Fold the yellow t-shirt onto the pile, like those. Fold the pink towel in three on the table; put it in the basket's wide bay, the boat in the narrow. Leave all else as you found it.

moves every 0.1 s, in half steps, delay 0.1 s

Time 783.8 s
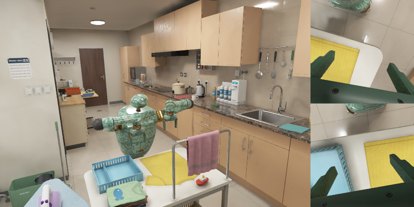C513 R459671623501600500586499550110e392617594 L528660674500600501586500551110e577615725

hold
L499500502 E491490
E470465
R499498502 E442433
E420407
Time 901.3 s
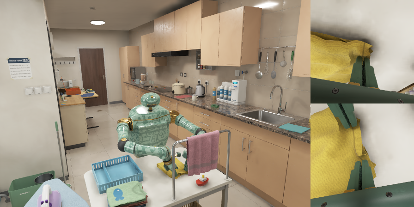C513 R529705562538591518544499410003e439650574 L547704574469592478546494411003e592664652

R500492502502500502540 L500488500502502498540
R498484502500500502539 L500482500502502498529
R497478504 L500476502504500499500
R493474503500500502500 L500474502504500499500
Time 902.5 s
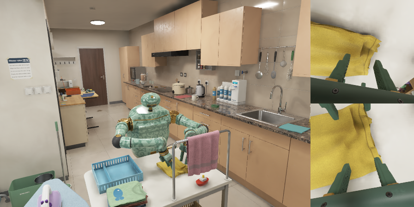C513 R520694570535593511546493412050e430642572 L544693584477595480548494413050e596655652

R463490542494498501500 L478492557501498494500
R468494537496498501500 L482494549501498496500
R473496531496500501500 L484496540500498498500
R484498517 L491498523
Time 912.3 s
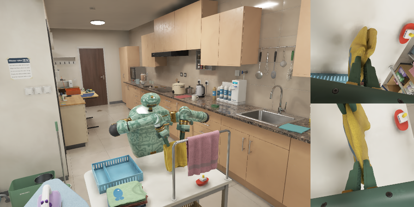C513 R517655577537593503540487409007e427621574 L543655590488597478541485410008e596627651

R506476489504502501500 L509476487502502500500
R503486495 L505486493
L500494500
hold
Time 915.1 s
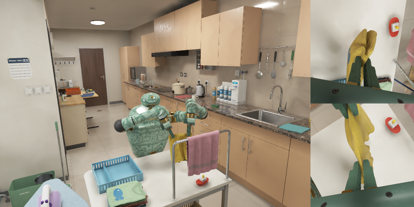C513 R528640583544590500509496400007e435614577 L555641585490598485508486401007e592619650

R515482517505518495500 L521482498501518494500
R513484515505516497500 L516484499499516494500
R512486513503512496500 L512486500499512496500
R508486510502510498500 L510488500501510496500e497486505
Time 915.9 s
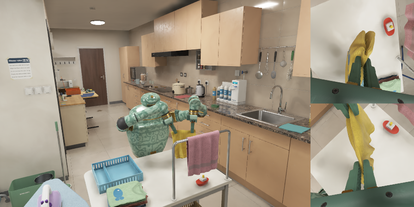C513 R533635587547588495490500400007e440611578 L561636585492599487490487401007e590615650

hold
hold
hold
R498496502
hold
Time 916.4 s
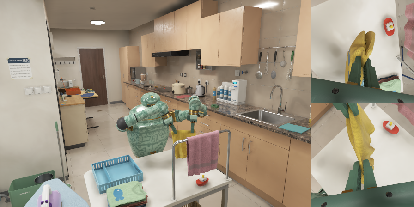C513 R532635587547588495491500400007e439611578 L561636584492599487490486401007e591615650

hold
hold
hold
B501497498
B502489494
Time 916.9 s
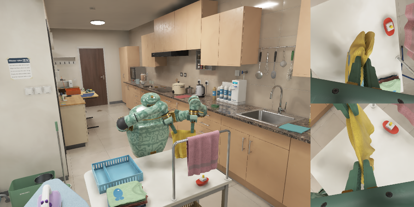C513 R532635587547588495490500400007e439611578 L561636584492599487490486401007e591615650

B504479489
B506468484
B507459479
B508452475
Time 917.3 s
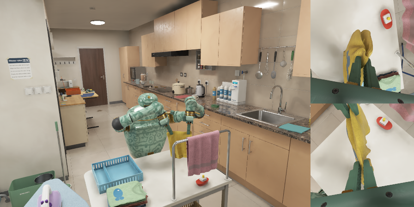C513 R522635581547588494487500401007e428611574 L551636577491599487487486402007e582615641

B509445471
R498498502 B510439468
B510435466
B510434465
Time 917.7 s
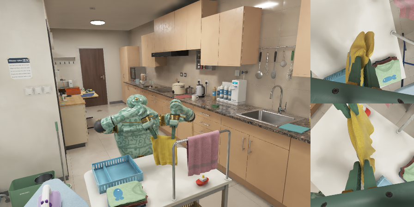C513 R492635564546588490479500402007e398611565 L520636557490599488479486403007e557615619

B511433465
B511433465
B510436466
B510441469
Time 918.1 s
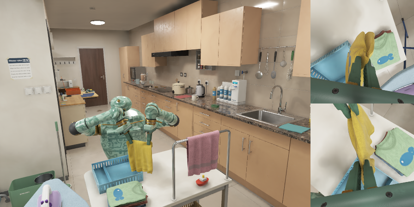C513 R453635546545588485469500405007e360611558 L480636537489599489469486406007e523615595

B509447473
B508455477
B507463480
B505472485
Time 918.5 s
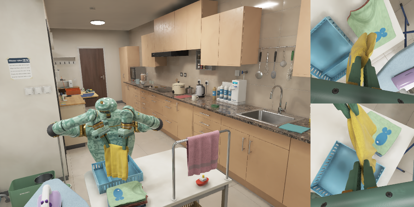C513 R420635535544588482461500408007e329611555 L446636524489599490461487409007e495615578

B503482491
hold
hold
hold
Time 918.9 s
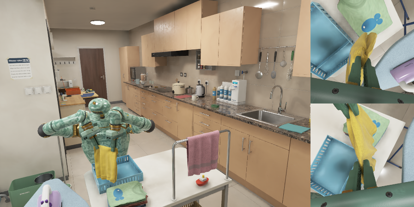C513 R408635532543588480458500409007e317611554 L434636520489599491459487410007e484615572

hold
hold
hold
hold
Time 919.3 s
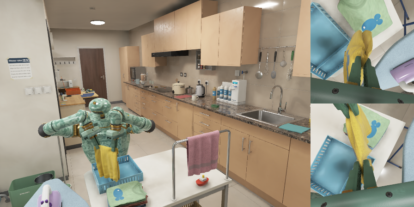C513 R408635532543588480458500409007e318611554 L434636520488599491459487410007e484615572

E502499
E519496
E548490
E578484
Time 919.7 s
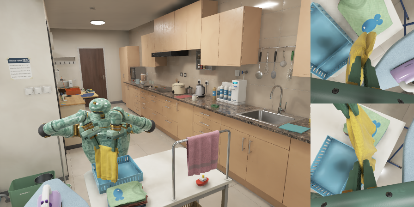C513 R409635532543588480458500409007e318611554 L435636520488599491459486410007e484615572

E593480
E586482
E559487
hold
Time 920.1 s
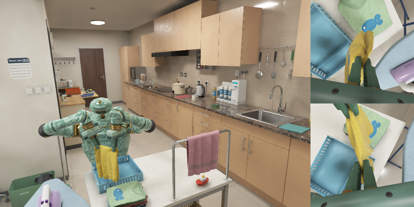C513 R409635532543588480458500409007e318611554 L435636520488599491459486410007e484615572

hold
hold
hold
hold
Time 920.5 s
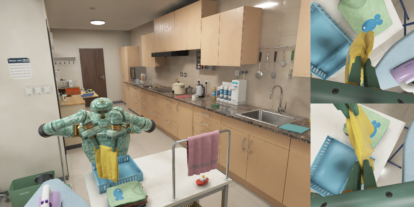C513 R409635532543588480458500409007e318611554 L435636520488599491459486410007e484615572

hold
hold
hold
hold
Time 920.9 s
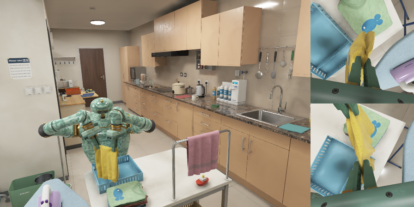C513 R409635532543588480458500409007e318611554 L435636520488599491459486410007e484615572

R512498502501502498500 L511498499499504497500
R526498505501506498500 L522496497499506497500
R537496504501508496500 L533496496497508497500
R539496505501510496500 L537496498497510497500e519494513
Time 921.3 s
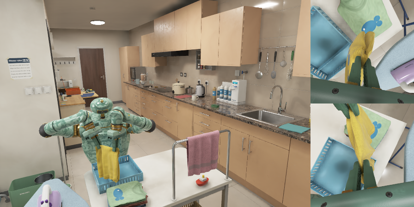C513 R411635532543588480457501410007e320611554 L437636520489599490457487411007e485615573

R543496504502510494500 L539496497497512497500e519494513
R547496504502510494500 L541494493497512497500e517496512
R552496503500512494500 L545496492496512494500e517496512
R556498504501514492500 L548496491496514494500e517498512
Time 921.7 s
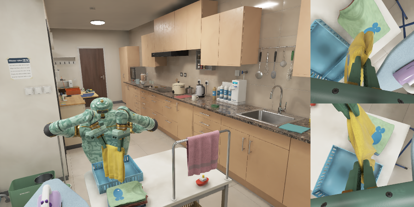C513 R421634533545587478450504413007e328611553 L445635518490599489449486415007e489614575

R560496504503516492500 L552494490496516494500e517500512
R560496504503516492500 L552498490494516494500e518502510
R563496502501516492500 L551498488494516492500e515502512
R563498501501516490500 L549498487494518492500e511506506
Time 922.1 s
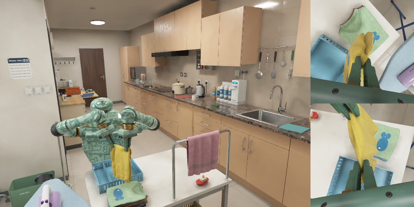C513 R433634533546585475441508419007e339610554 L456635516493599487440485422007e492614578

R562498498503518491500 L548496485494518494500e511506506
R560498497503518491500 L548500485496518494500e509506505
R558498497503516486500 L546500484496518492500e502498501
R558498497504514482500 L540500482497520490500
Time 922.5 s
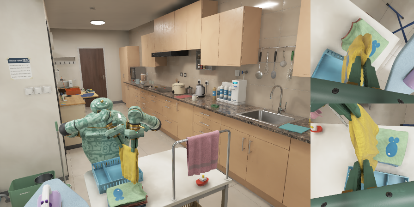C513 R447634532548583471433514428007e352611557 L466635513496599485429486431007e494615579

R554500497505514480500 L536500483499520491500
R553504495506516481500 L537504483499520491500
R549502492506514481500 L536506483499518491500
R549502493505514480500 L533504484499518491500e493496496
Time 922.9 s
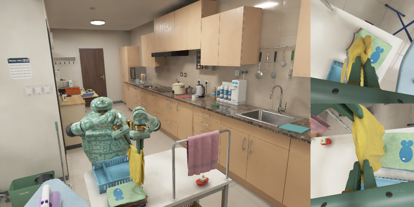C513 R458635531555578469427525436007e360614559 L475635509499599485419490442007e493616578

R544502494504514482500 L529502484499516491500e491496495
R540504495506512483500 L527502484499516491500
R536504493503510484500 L524504485498516493500
R532504494503510484500 L520506486498514493500
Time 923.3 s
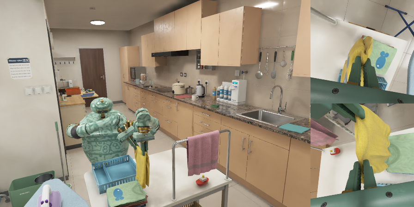C513 R468636529561572467426537445007e367619560 L482636505503599485412495452007e491616576

R529504495503510486500 L517504489498512493500
R523504495504508489500 L514504490498510493500
R520502496503506491500 L511504491499510496500
R516500497501506492500 L509504492499508497500
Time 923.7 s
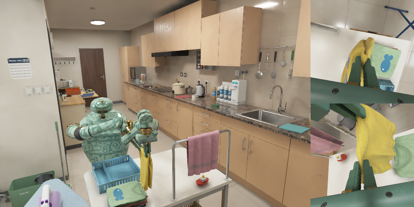C513 R475637528565567464426546451007e371622562 L486638502506599484408499460007e489617574

R509500499 L504502495499506497500
hold
R497498501501500498500
hold
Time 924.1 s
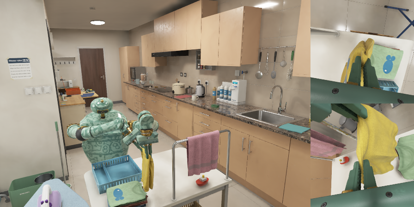C513 R477638527566565463426548453007e373623563 L487639501506598484407500464007e488618573

hold
hold
hold
hold
